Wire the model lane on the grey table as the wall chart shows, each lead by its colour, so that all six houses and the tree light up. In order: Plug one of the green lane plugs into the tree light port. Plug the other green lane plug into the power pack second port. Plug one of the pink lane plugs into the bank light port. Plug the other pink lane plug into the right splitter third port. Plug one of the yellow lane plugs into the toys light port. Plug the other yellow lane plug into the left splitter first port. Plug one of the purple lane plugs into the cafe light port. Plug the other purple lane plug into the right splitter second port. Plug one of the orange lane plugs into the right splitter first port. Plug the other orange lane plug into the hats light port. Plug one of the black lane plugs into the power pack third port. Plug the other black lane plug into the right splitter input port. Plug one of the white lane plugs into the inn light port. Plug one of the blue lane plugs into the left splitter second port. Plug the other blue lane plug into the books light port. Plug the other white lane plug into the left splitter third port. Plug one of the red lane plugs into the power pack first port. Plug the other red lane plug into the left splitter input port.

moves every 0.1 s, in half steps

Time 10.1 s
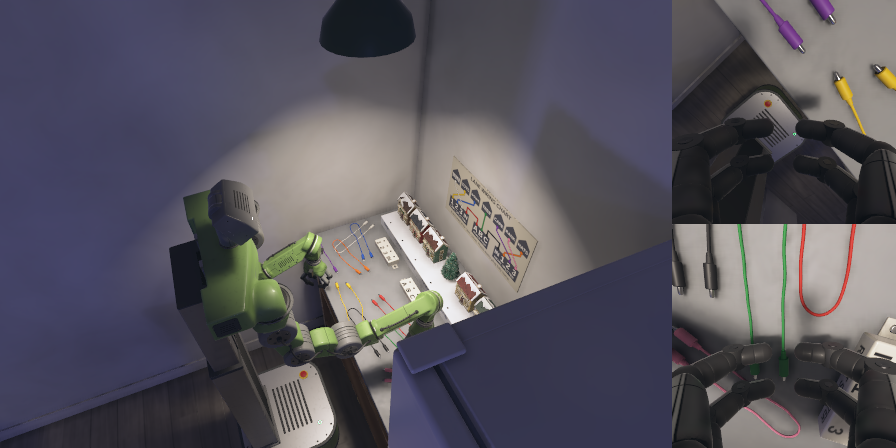C546 R548872452491599493579512560018t518483631i518517630m482517630r482484631e482825433 L452870527501600500594499467017t518517631i518483631m482483630r482517631e381830505

R494508497
R495510496
R495510496
R495510496500502500500
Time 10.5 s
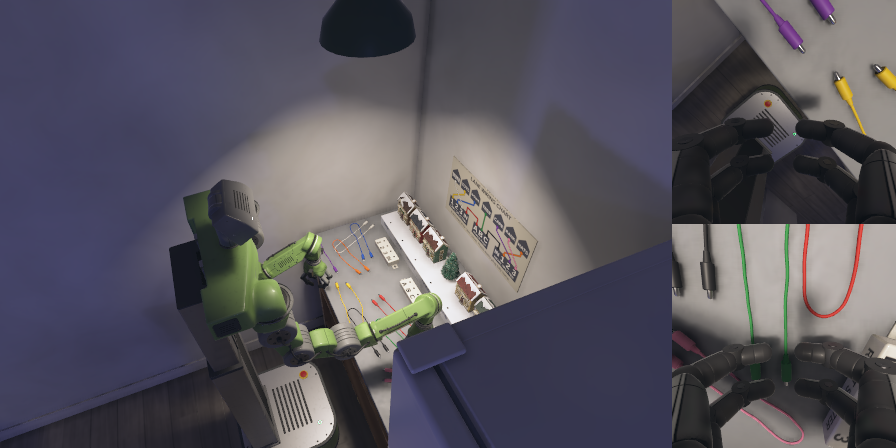C546 R547874451490599493579512560018t518483631i518517630m482517630r482484631e481826433 L452870527501600500594499467017t518517631i518483631m482483630r482517631e381830505

R495508496
R496508498
R497510499
R497510499
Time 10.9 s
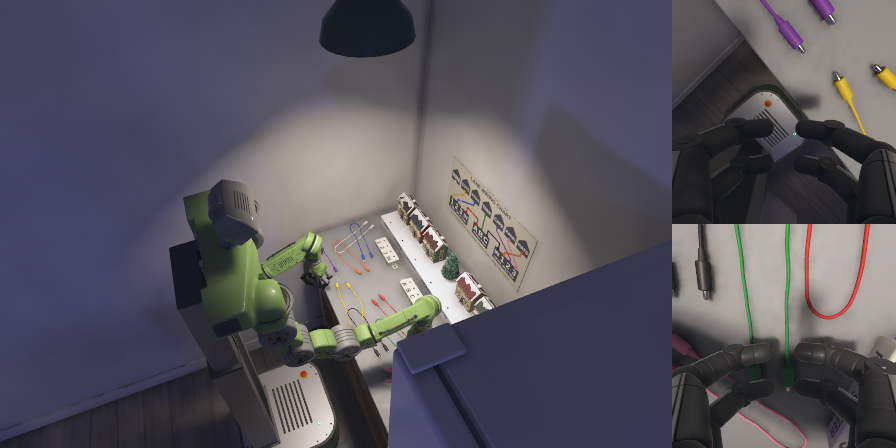C546 R547877451490599493580512559018t518483631i518517630m482517630r482484631e480828433 L452870527501600500594499467017t518517631i518483631m482483630r482517631e381830505

R497508499
R497508499
R498508501
R498508501
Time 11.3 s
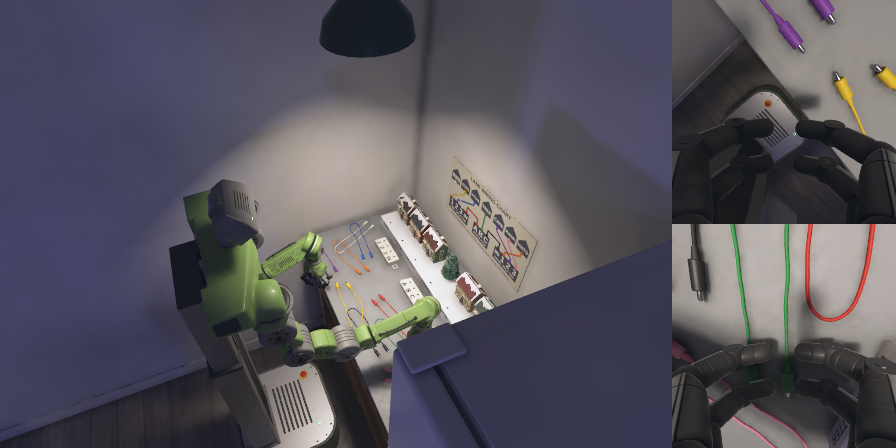C546 R546879451490599493580512559018t518483631i518517630m482517630r482484631e480829433 L452870527501600500594499467017t518517631i518483631m482483630r482517631e381830505

R499508498
R499508498
R497508499
R498506501
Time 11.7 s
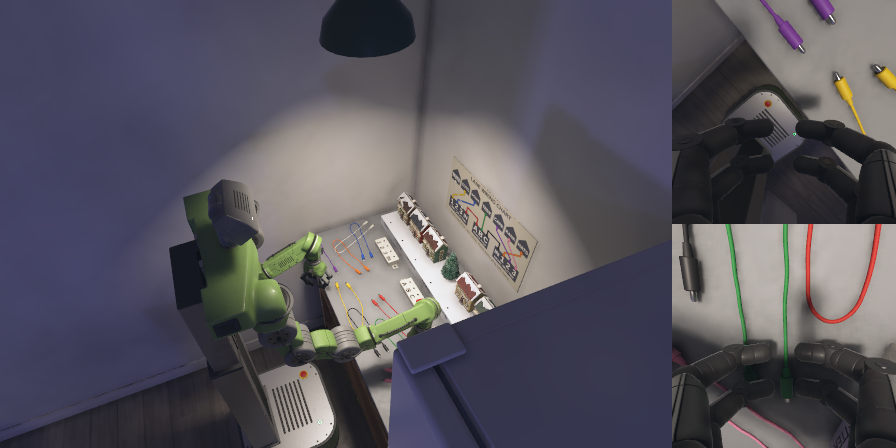C546 R546881451490599493580512559018t518483631i518517630m482517630r482484631e480830433 L452870527501600500594499467017t518517631i518483631m482483630r482517631e381830505

R498506501
R499508498
R499508498
R499506498
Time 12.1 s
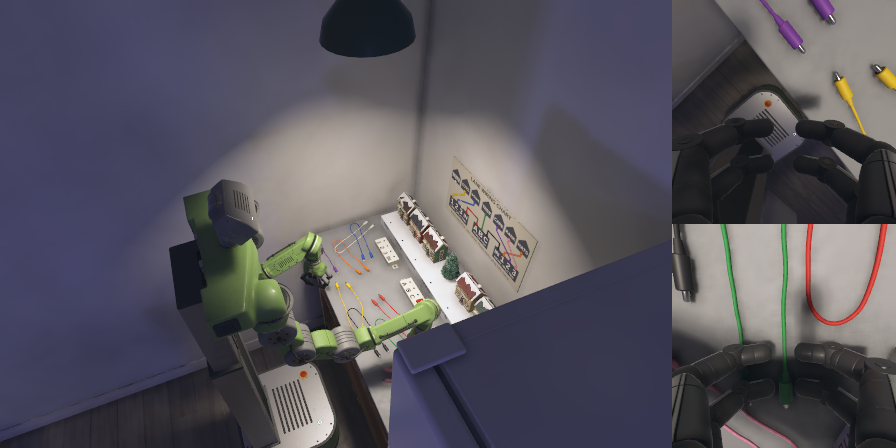C546 R547883451490599493580512559018t518483631i518517630m482517630r482484631e480831432 L452870527501600500594499467017t518517631i518483631m482483630r482517631e381830505

R498508501
R497508499
R497508499
R497498499
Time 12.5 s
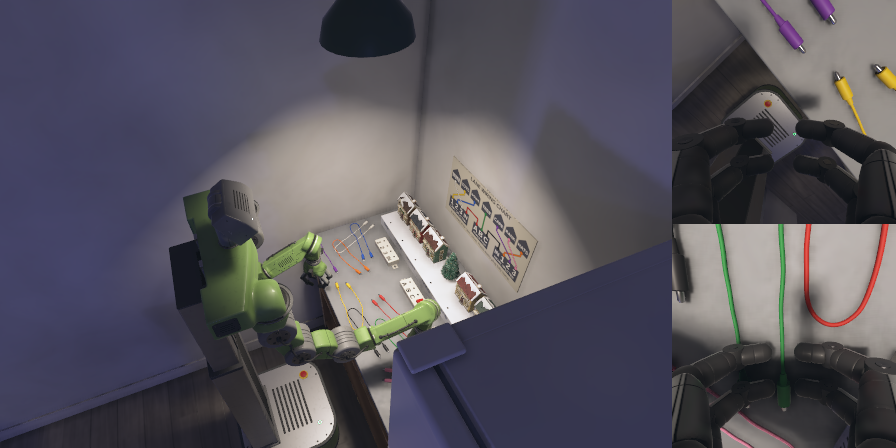C546 R547884451490599492580512559018t518483631i518517630m482517630r482484630e480831433 L452870527501600500594499467017t518517631i518483631m482483630r482517631e381830505

hold
hold
hold
hold
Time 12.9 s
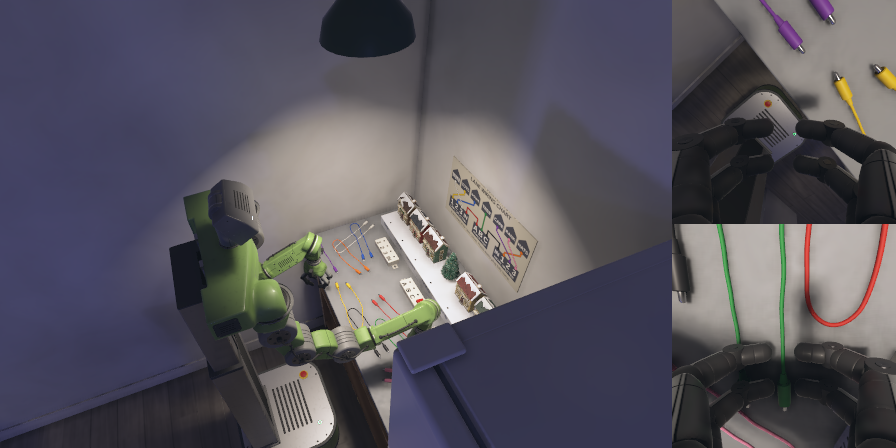C546 R547884451490599493580512559018t518483631i518517630m482517630r482483631e480831433 L452870527501600500594499467017t518517631i518483631m482483630r482517631e381830505

hold
hold
hold
Rt500502500
